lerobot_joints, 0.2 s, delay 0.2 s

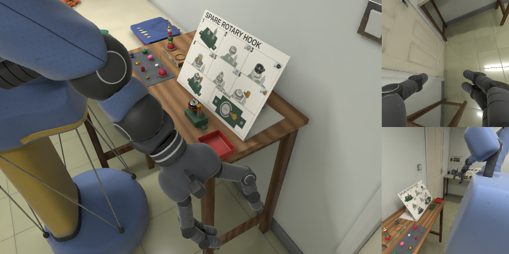R joints 14 147 -46 137 -22 -12 -64, 449 -724 222, 47 -38 -79, -88 -15 -45, 79, tips 0 -52 177, 15 50 178, -15 50 178. Torso joints 616. Base. Camera 320 -976 738, 17 69 -70, 96 -28 -4
{"j1.pos": 13.8, "j2.pos": 146.8, "j3.pos": -46.0, "j4.pos": 137.3, "j5.pos": -21.7, "j6.pos": -11.8, "j7.pos": -64.2, "grip.pos": 52, "thumb_x.pos": 0.0, "thumb_y.pos": -51.5, "thumb_z.pos": 176.8, "index_x.pos": 15.2, "index_y.pos": 49.7, "index_z.pos": 178.0, "middle_x.pos": -15.2, "middle_y.pos": 49.7, "middle_z.pos": 178.0, "t1.pos": 616.4, "forward.pos": 0.0, "left.pos": 0.0, "turn_left.pos": 0.0}

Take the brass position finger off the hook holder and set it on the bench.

{"j1.pos": 13.5, "j2.pos": 141.6, "j3.pos": -35.8, "j4.pos": 132.2, "j5.pos": -41.6, "j6.pos": 6.3, "j7.pos": -47.5, "grip.pos": 53, "thumb_x.pos": 0.0, "thumb_y.pos": -52.0, "thumb_z.pos": 176.8, "index_x.pos": 15.2, "index_y.pos": 50.8, "index_z.pos": 178.0, "middle_x.pos": -15.2, "middle_y.pos": 50.8, "middle_z.pos": 178.0, "t1.pos": 615.4, "forward.pos": 0.0, "left.pos": 0.0, "turn_left.pos": 0.0}
